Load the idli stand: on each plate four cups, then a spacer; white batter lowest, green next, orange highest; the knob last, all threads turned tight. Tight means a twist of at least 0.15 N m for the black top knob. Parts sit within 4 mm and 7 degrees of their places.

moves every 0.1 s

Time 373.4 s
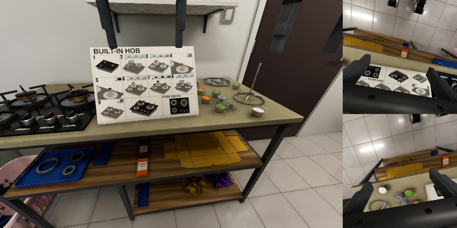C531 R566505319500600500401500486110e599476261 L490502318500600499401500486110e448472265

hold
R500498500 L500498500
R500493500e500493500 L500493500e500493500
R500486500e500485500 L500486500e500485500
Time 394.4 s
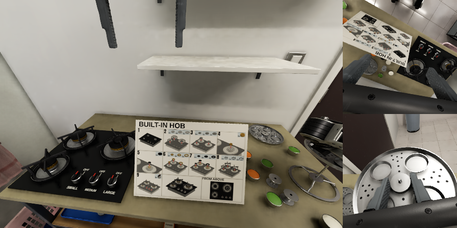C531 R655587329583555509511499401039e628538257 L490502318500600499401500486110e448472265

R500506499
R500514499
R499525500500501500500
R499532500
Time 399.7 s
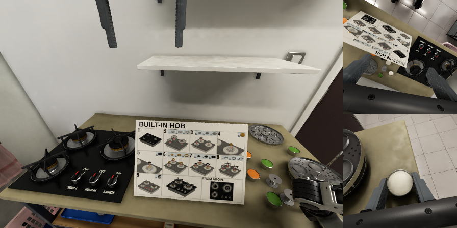C531 R633627291570571492489500401046e629541253 L490502318500600499401500486110e448472265

R500489500500500500490
R501483503
R502480508
R503478515500499500500
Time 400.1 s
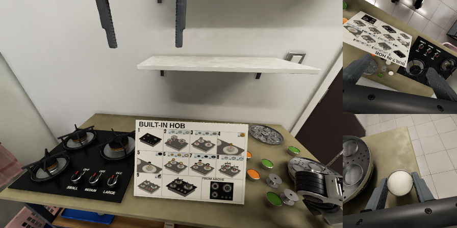C531 R633620293570571492489500401046e630537252 L490502318500600499401500486110e448472265

R505476522
R507476530500499500500
R510479538500498500500
R511486544
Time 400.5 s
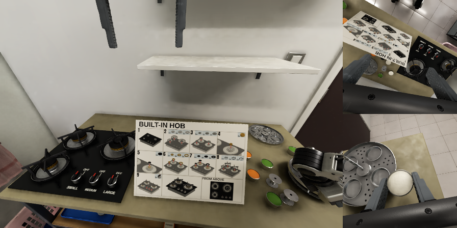C531 R637610307570571493491500400046e629537254 L490502318500600500401500486110e448472265

R512495548e492524522
R512502549500499499500
R512505547501498499500
R511507540
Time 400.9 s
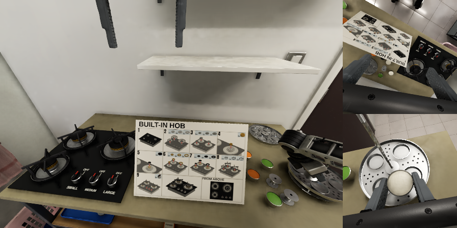C531 R642611327570571494492500400046e625548264 L490502318500600500401500486110e448472265

R509507534
R506506526500499500500
R504504519
R503502511
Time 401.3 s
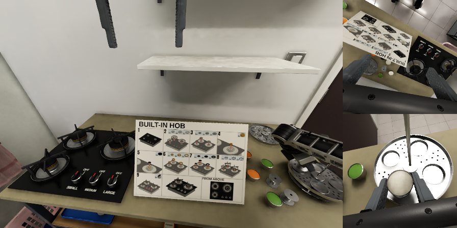C531 R644613337570571494493499400046e620554271 L490502318500600500401500486110e448472265

hold
hold
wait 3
R501501500
hold
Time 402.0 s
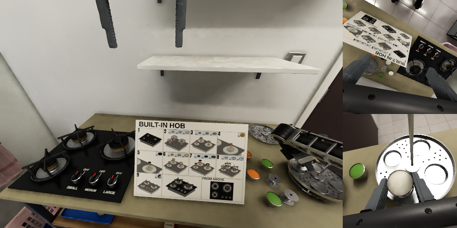C531 R645614337570571495493500400046e619554272 L490502318500600499401500486110e448472265

hold
hold
R499504500
R499509500
R499510500
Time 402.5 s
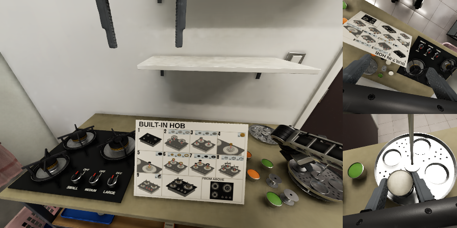C531 R645616337570571495493500400046e619555272 L490502318500600499401500486110e448472265

R499509500
hold
R500502500500500500511
hold
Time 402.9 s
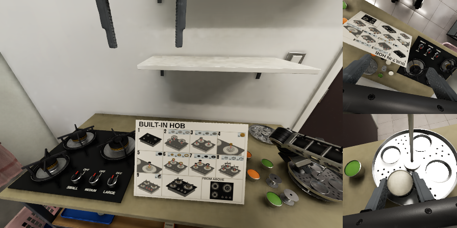C531 R645618337570571495493500400051e618556273 L490502318500600499401500486110e448472265

hold
hold
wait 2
R500491500
R499484501500499500500
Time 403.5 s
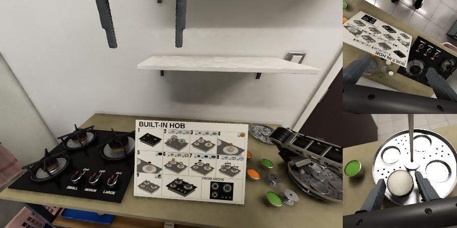C531 R644617337570571495493499400057e618556273 L490502318500600499401500486110e448472265

R496484503500496500500
R492490506500492500500
R489493510500488500500
R485495514500485500500
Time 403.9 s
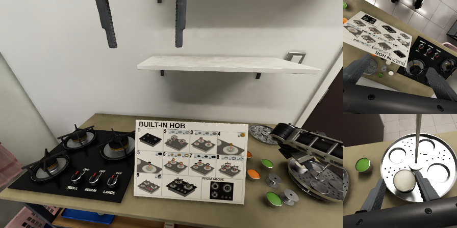C531 R642612340570571503504500400057e620553271 L490502318500600499401500486110e448472265

R482496516500483500500
R480496516500481499507
R479497516500480500500
R478498516500480500500
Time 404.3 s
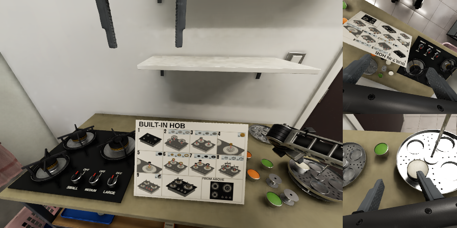C531 R633610347567571522531499405064e621552270 L490502318500600499401500486110e448472265

R477498516500481500500
R477499516500481500500
R478499515501482500500
R480499512500485500500
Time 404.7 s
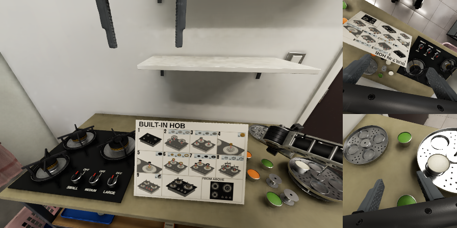C531 R624609354559570540556500417064e622552269 L490502318500600499401500486110e448472265

R484499509500489500500
R489499507500492500500
hold
R499500501
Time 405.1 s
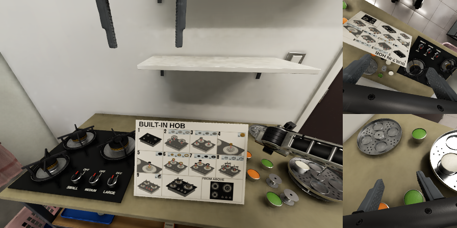C531 R619609356554570546566499425064e622552269 L490502318500600499401500486110e448472265

hold
hold
hold
Re501493502
Re501488504
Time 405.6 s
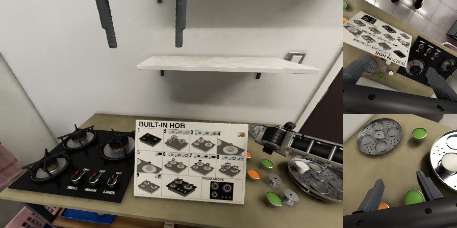C531 R619609356554570546566499425064e622551270 L490502318500600499401500486110e448472265

R500499500e501488504
R500500500e501489503
Re500490504
Re500490504
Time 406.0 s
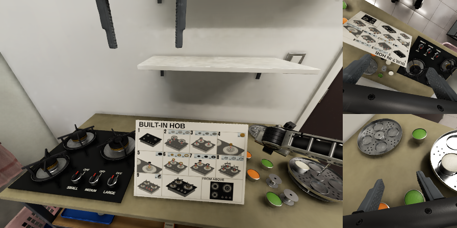C531 R619609357554570546566499425064e622546272 L490502318500600499401500486110e448472265

Re500489504
hold
Re500493502
hold
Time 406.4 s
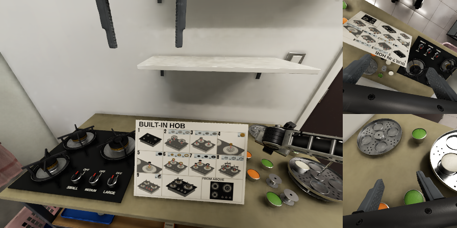C531 R619609357554570546565500424064e622543273 L490502318500600500401500486110e448472265

hold
hold
R497501501500497500500
R493502503500493500500
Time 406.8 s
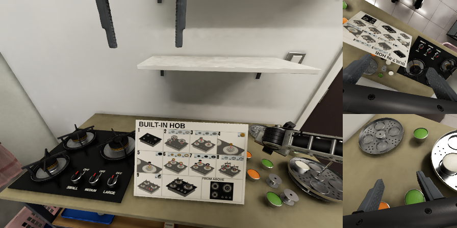C531 R618609357552570548568500426064e622542273 L490502318500600499401500486110e448472265

R489503505500490500500
R486504507500487500500
R482505508500484500500
R480506508500482500500
